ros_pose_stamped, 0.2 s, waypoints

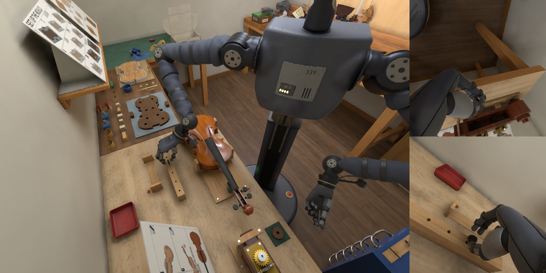R 355 -437 890, 13 -11 -99, 76 -63 17, 21, tips 15 29 125, 24 65 126, 6 65 125, -10 40 66, -21 39 59. L 360 219 877, 100 -4 0, 0 0 100, 0, tips 15 -42 124, 23 -50 126, 6 -50 125, -10 -42 60, -22 -40 55. Base. Camera 735 -11 1610, -59 -34 -73, -44 90 -6
right_pose: {position: {x: 0.3546, y: -0.4371, z: 0.8898}, orientation: {x: 0.901, y: 0.425, z: 0.037, w: 0.077}}
right_gripper: {position: 0.0209}
right_thumb: {thumb_x: 0.0149, thumb_y: 0.0293, thumb_z: 0.1247}
right_index: {index_x: 0.0240, index_y: 0.0651, index_z: 0.1255}
right_middle: {middle_x: 0.0060, middle_y: 0.0653, middle_z: 0.1253}
right_ring: {ring_x: -0.0095, ring_y: 0.0397, ring_z: 0.0656}
right_little: {little_x: -0.0209, little_y: 0.0386, little_z: 0.0593}
left_pose: {position: {x: 0.3599, y: 0.2189, z: 0.8773}, orientation: {x: 0.510, y: 0.491, z: 0.489, w: 0.509}}
left_gripper: {position: 0.0000}
left_thumb: {thumb_x: 0.0149, thumb_y: -0.0418, thumb_z: 0.1236}
left_index: {index_x: 0.0234, index_y: -0.0504, index_z: 0.1257}
left_middle: {middle_x: 0.0061, middle_y: -0.0503, middle_z: 0.1249}
left_ring: {ring_x: -0.0098, ring_y: -0.0417, ring_z: 0.0601}
left_little: {little_x: -0.0216, little_y: -0.0404, little_z: 0.0546}
base: {forward: 0.0000, left: 0.0000, turn_left: 0.000}

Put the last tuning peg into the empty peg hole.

right_pose: {position: {x: 0.3549, y: -0.4362, z: 0.8806}, orientation: {x: 0.901, y: 0.425, z: 0.037, w: 0.077}}
right_gripper: {position: 0.0120}
right_thumb: {thumb_x: 0.0149, thumb_y: 0.0344, thumb_z: 0.1247}
right_index: {index_x: 0.0240, index_y: 0.0591, index_z: 0.1255}
right_middle: {middle_x: 0.0060, middle_y: 0.0603, middle_z: 0.1253}
right_ring: {ring_x: -0.0096, ring_y: 0.0399, ring_z: 0.0652}
right_little: {little_x: -0.0215, little_y: 0.0389, little_z: 0.0586}
left_pose: {position: {x: 0.3600, y: 0.2191, z: 0.8773}, orientation: {x: 0.510, y: 0.491, z: 0.489, w: 0.509}}
left_thumb: {thumb_x: 0.0160, thumb_y: -0.0444, thumb_z: 0.1228}
left_index: {index_x: 0.0236, index_y: -0.0491, index_z: 0.1249}
left_middle: {middle_x: 0.0058, middle_y: -0.0490, middle_z: 0.1241}
left_ring: {ring_x: -0.0100, ring_y: -0.0416, ring_z: 0.0593}
left_little: {little_x: -0.0208, little_y: -0.0404, little_z: 0.0540}
base: {forward: -0.0001, left: 0.0000, turn_left: 0.000}
